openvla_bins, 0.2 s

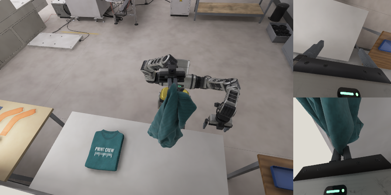R 108 -32 595, -4 69 -72, 100 -2 -6, 8. L 411 187 900, 6 59 81, 98 13 -17, 110. Base. Camera 1391, -6 -59 -81

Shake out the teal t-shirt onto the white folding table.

128 128 128 128 128 128 10 128 128 128 128 128 128 255 128 128 128
